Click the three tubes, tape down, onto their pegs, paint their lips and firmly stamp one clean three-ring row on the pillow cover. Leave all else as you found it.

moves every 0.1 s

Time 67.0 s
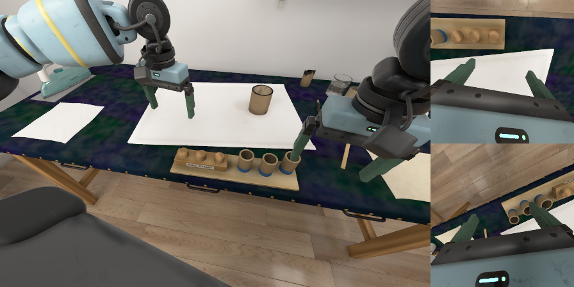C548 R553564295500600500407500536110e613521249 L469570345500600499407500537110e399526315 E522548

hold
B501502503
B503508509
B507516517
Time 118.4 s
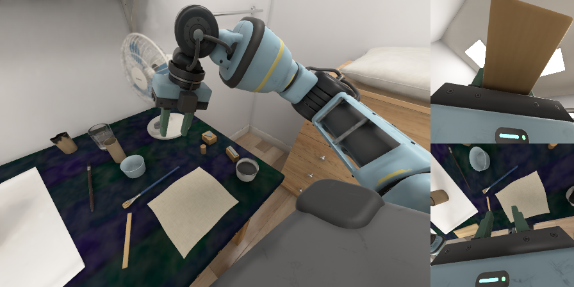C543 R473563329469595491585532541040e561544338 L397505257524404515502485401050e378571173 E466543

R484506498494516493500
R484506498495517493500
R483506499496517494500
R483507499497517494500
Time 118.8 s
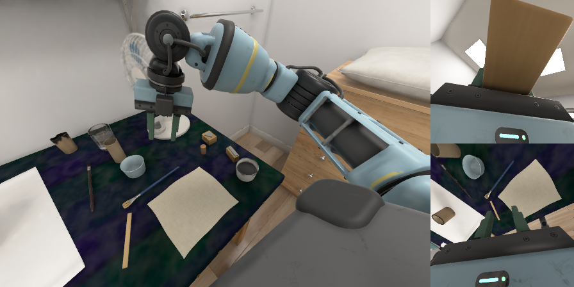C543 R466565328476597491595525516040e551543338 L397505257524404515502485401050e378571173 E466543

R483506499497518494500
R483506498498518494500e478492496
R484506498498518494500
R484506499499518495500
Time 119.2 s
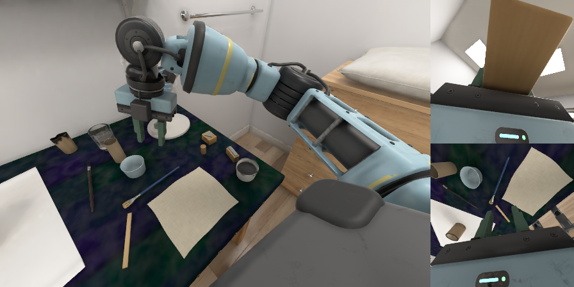C543 R459568328483598493598516489040e542540336 L397505257524404515502485401050e378571173 E466543

R483506499500518495500
R483505499500518494500
R484506499500518494500
R484506499501518495500
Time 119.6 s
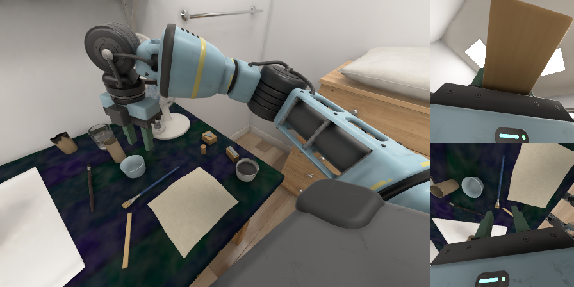C543 R452571327490599496592508462040e532538333 L397505257524404515502485401050e378571173 E466543

R484506499501518495500
R484506499501518495500
R484511499501518495500
R484519499501517495500
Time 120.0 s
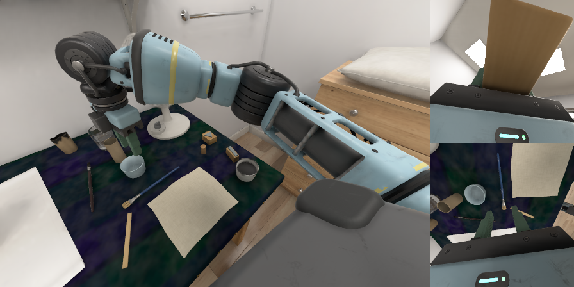C543 R444575327497600499579502439040e522537329 L397505257524404515502485401050e378571173 E466543

R489534499501512496500
R494546499500506498500
R498546500500502500500
R500538500
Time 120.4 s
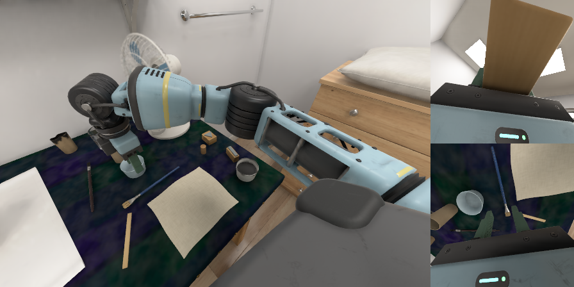C543 R442593327500600500573500432040e518545327 L397505257524404516502484401050e378571173 E466543

R501522500 L500499500
hold
hold
hold
R500500500
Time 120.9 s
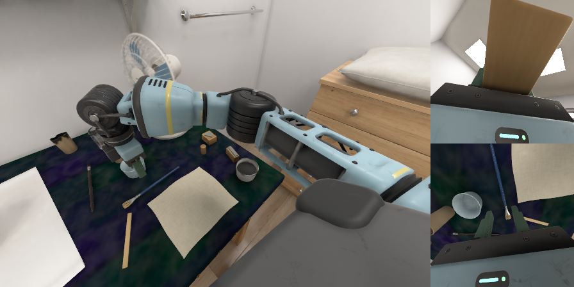C543 R442596327500600500573500432040e519548327 L397505257524404515502485401050e378571173 E466543

R500507500500500500490 L500500500500500500510
R501520499 L500500500500500500504
R502531498
R502537499
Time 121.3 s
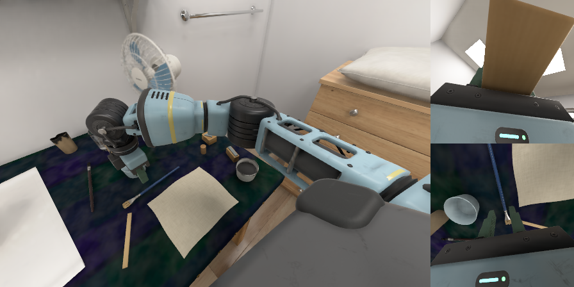C543 R443606326500600500574500432030e519552327 L397505257524404515502485401054e378571173 E466543

R502536499
R501532499
R500524500
R500517500
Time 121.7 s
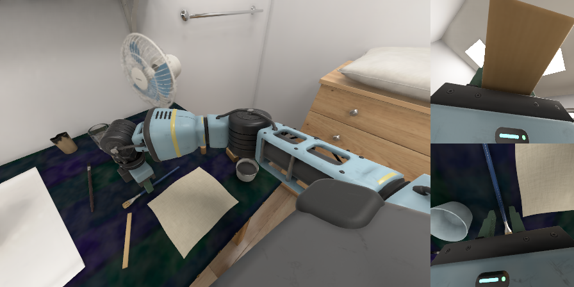C543 R443619326500600500573500432030e519559326 L397505257524404515502485401054e378571173 E466543

R500512500
R501511500
R500507500
R500504500
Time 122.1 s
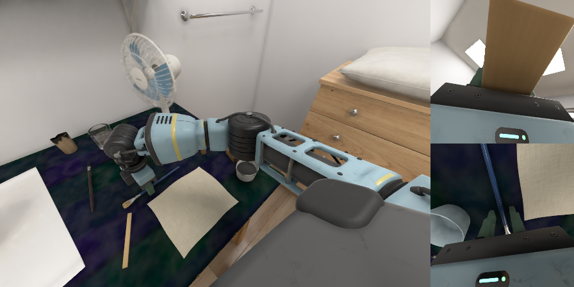C543 R443622327500600500573500432030e519561326 L397505257524404515502485401054e378571173 E466543

hold
hold
R500504500500499500469 L500500500500500500460
L500499500500500500460
L500499501500500500460
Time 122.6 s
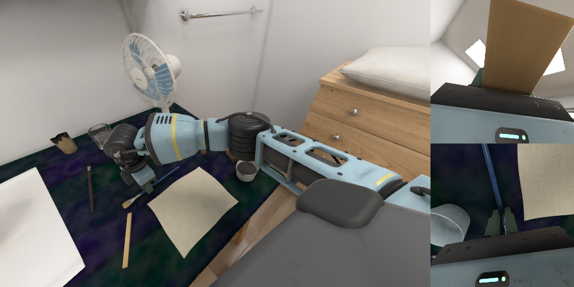C543 R443622327500600500574500433009e519561326 L397505257524404515502485401050e378571173 E466543

L500499501500500500490
L500500501499500500490
L500499500499500500490
R500495500
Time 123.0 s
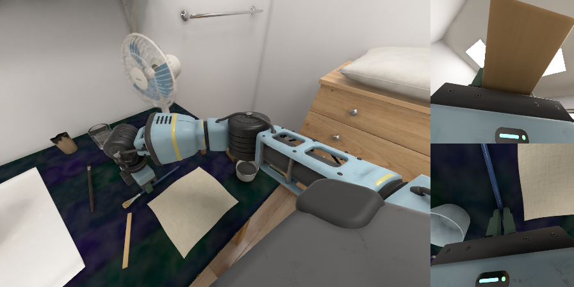C543 R443622326500600500574500433008e519561326 L397505257524404516502484401050e378571173 E466543

R500479500
R500460500
R501448500
R501444500
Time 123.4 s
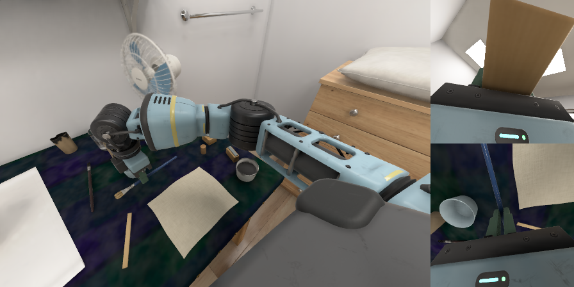C543 R443604326500600500574500433008e520554327 L397505257524404516502484401050e378571172 E466543

R502445501500498500500 L500500500
R506452502500494501500
R512463502500488503500
R516475503499483505500
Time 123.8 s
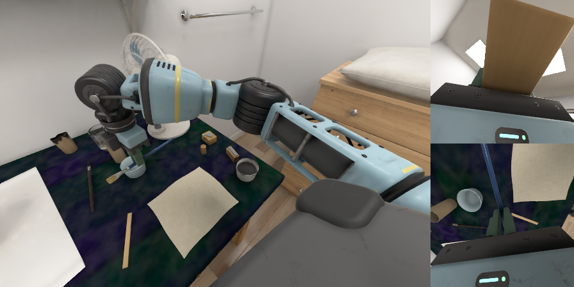C543 R447585327496600500582503443008e523544330 L397505257524404516502484401050e378571172 E466543

R517483504499482506500
R517486503499482506500
R517486502499482505500
R517486502499482505500
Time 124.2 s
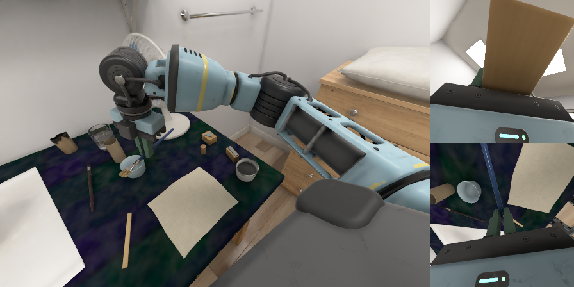C543 R454579328488599497594510467008e533543334 L397505257524404516502484401050e378571172 E466543

R517487503500481505500
R517488503501482506500
R518489503501482506500
R518490503501482506500
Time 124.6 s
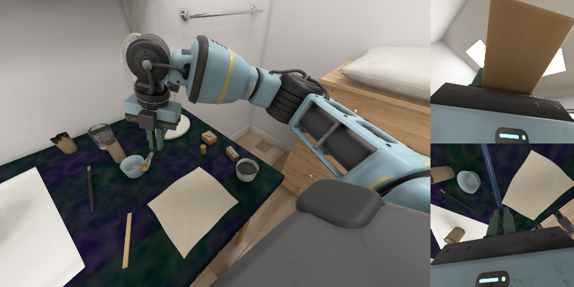C543 R462574329481598494598519494008e544543337 L397505257524404516502484401050e378571172 E466543

R518491503502482506500
R517491503504483506500e524498503
R517493503505483506500e525498502
R517494504505483507500
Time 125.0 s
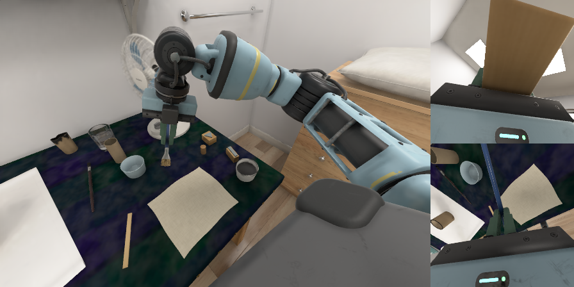C543 R469571331473596494594528521008e554544338 L397506257524404516502484401050e378571172 E466543

R517496504506484507500
R518497504507484507500
R517497504508484508500
R516498504508485508500
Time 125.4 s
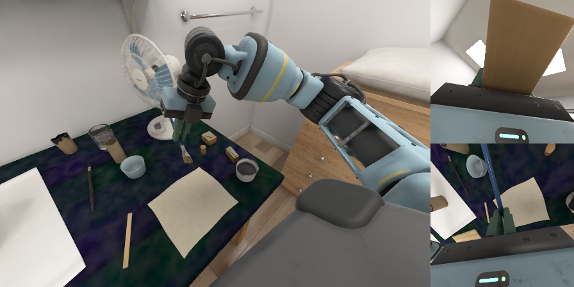C543 R476570333463593497582534546008e566546338 L397506257524404516502484401050e378571172 E466543

R516499504508486508500
R516500504509486508500
R516500503509485509500
R516500503509485509500
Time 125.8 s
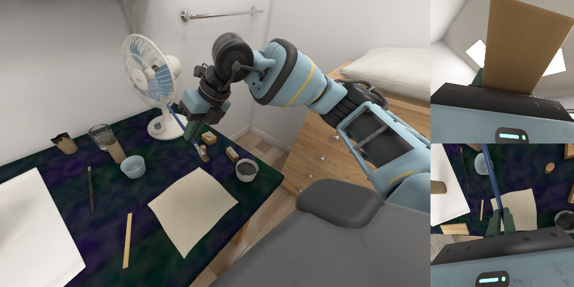C543 R483569334452588500565536567008e579549336 L397506257524404516502484401050e378571172 E466543

R516500503508486509500
R515499503508486509500
R515499503508486509500
R516500503508485509500
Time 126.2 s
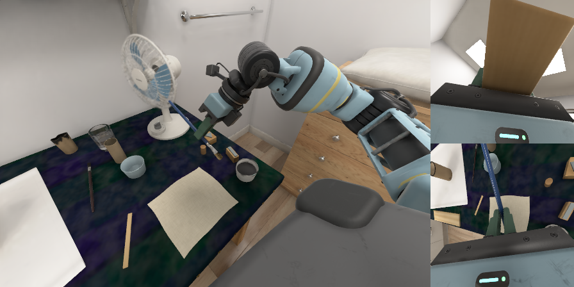C543 R490569335441581499544534583008e593551332 L397506257524404516502484401050e378571172 E466543

R516499503508485510500
R516499502507485510500
R516499502507485510500
R516499502507485510500
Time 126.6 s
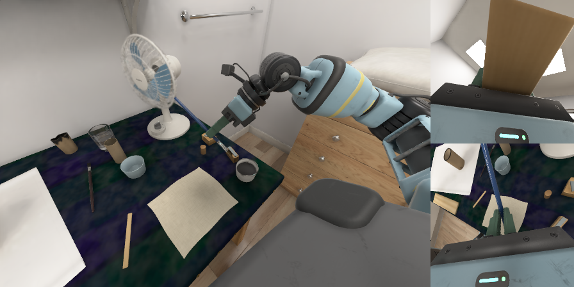C543 R497569336430572493520529594008e605552325 L397506257524404516502484401050e378571172 E466543

R516500501507485510500
R516499501507486510500
R516499502506485510500
R516499502506485510500
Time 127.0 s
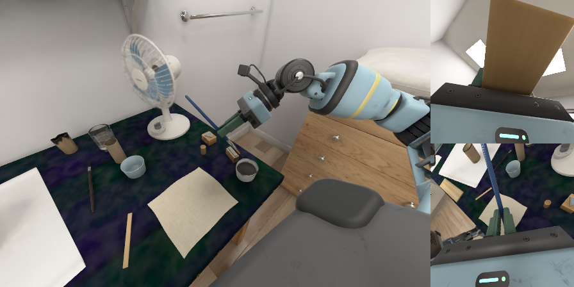C543 R504568337423562483495520598008e615550318 L397506257524404516502484401050e378571172 E466543

R516500501507485510500
R517499501507485510500
R517499500506485510500
R516504500506485510500
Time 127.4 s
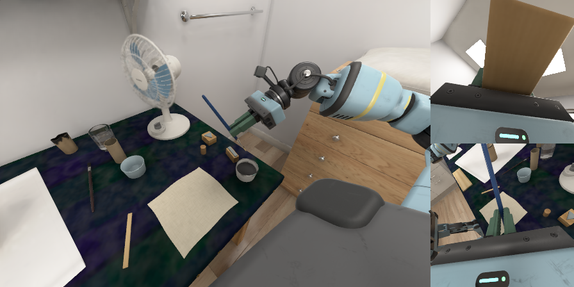C543 R511568337419552471472508596008e620548313 L397506257524404516502484401050e378571172 E466543

R515513501506486510500
R512523500505489507500
R506531500
R502528499
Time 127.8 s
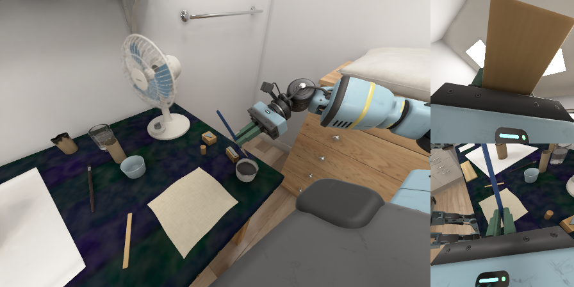C543 R515579337419547464460501591008e621549312 L397506257524404516502484401050e378571172 E466543

R500514499
R500503500
hold
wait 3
L501498501
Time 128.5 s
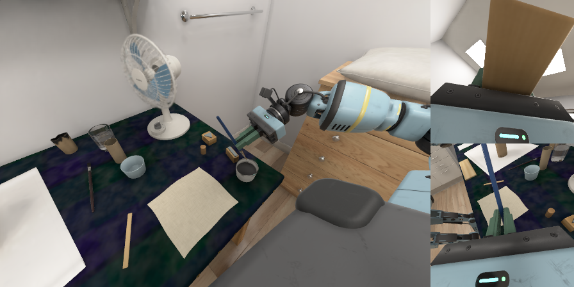C543 R515580337419547464460500592008e621550312 L397506257524404516502484401050e378571172 E466543

hold
hold
hold
R505514502
R509528504
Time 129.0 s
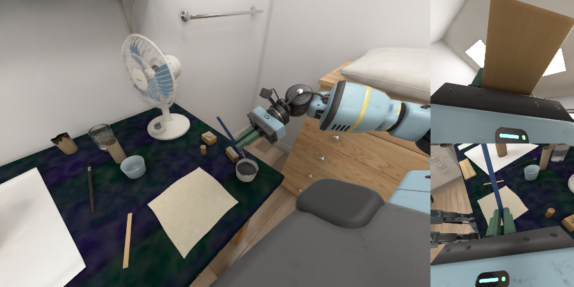C543 R515582338420547464460500591008e621550312 L397506258524404516502484401050e378571173 E466543

R507534505 L500499500
R502531505
R499527503
R500522500
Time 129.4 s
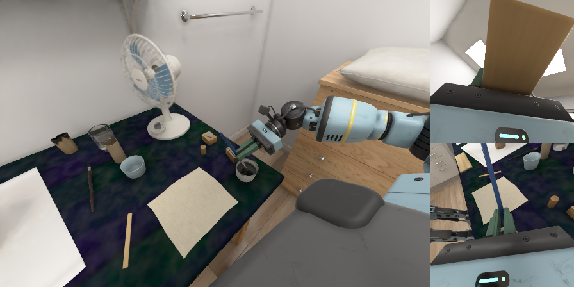C543 R517596340419547464460500592008e620554313 L397506257524404516502484401050e378571173 E466543

R501512497
R502503495
R503500494
R503500495
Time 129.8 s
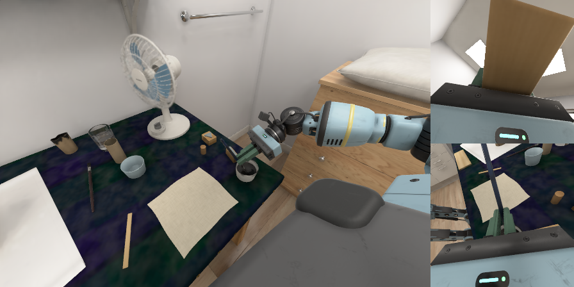C543 R518599338419547464460500592008e621553312 L397506257524404516502484401050e378571173 E466543

R500500500
R498500505500499500500
R497500506
R498499505
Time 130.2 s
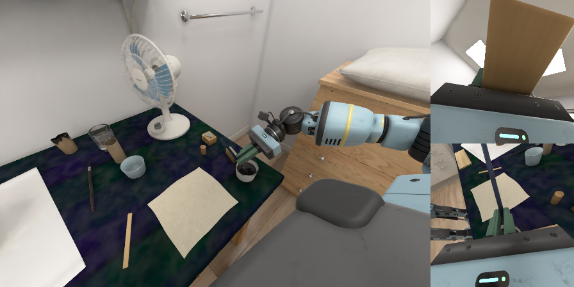C543 R517599339420547464459500591008e620555313 L397506257524404516502484401050e378571173 E466543

R500499500
R502500495
R503500493
R502500495
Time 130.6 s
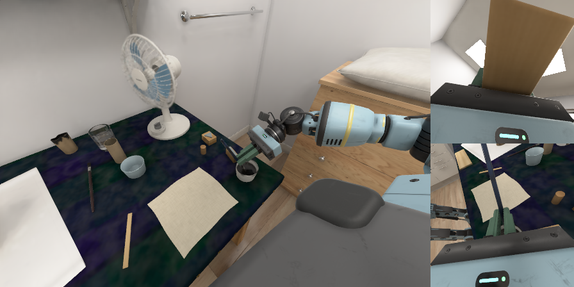C543 R518599338420547464459500591008e620554312 L397506257524404516502484401050e378571173 E466543

R500500501
R498500505
R498500506
R498500504
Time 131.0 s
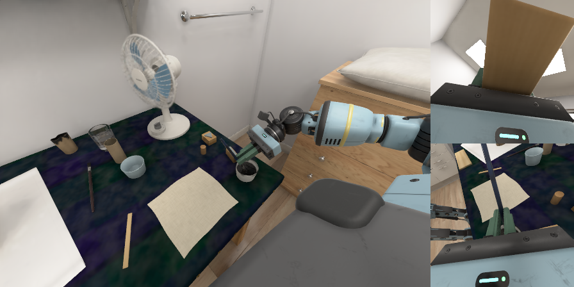C543 R517599339420547464459500591008e620555313 L397506257524404516502484401050e378571173 E466543

R500500500
R502500496
R503500494
R502500495
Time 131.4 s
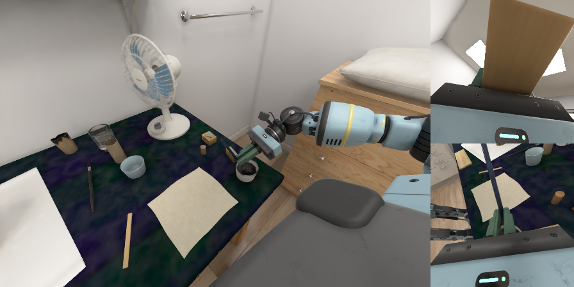C543 R518599338420547464459500591008e620554312 L397506257524404516502484401050e378571173 E466543

R500500500
R498500505
R497498507
R498495505
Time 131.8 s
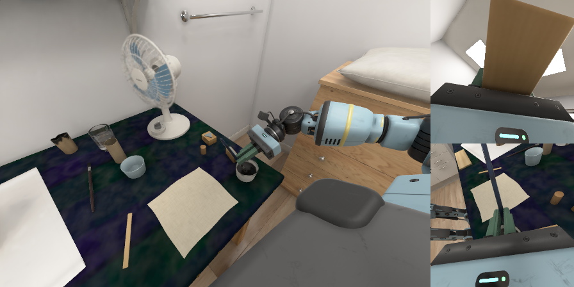C543 R517599339420547464459500591008e620555313 L397506257524404516502484401050e378571173 E466543

R500488500
R502483497
R502485496
R501491498
